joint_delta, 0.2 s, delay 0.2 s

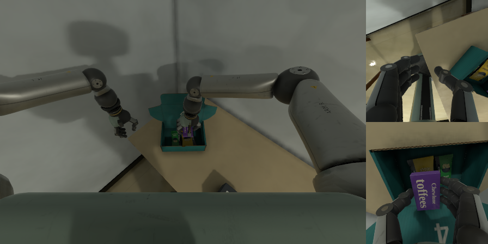R joints 80 16 -104 91 -69 -13 72, 504 -24 118, 7 6 -100, -3 100 6, 50, tips 0 -35 145, 23 33 146, 0 33 146, -23 33 146. L joints 82 52 -101 102 -74 -4 -107, 478 283 149, -6 -5 -100, 41 -91 2, 30, tips 0 25 145, 23 -23 147, 0 -23 146, -23 -23 147. Torso joints 822. Base. Head 0 57. Camera 126 2 775, 54 0 -84, 0 -100 0

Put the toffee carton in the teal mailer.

R476493483471529487477485t500508499i500494499m500495499r500494499 L499500500499501499499499t500500500i500500500m500500500r500500500 T501 B500500500
